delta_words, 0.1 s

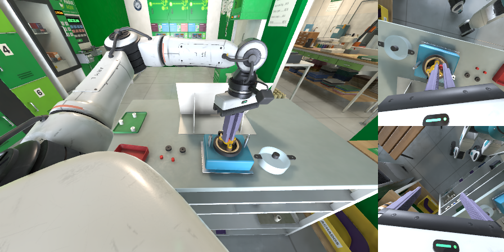R 465 184 -114, 0 100 0, -67 0 74, 128. L 139 313 324, 1 100 0, -92 1 -38, 13. Base. Head 48 39. Camera 1323, 0 63 78, 100 0 0

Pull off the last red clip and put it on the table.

R right 0 L left 43 up 13 near 3 ccw 4 close 6 B500500500
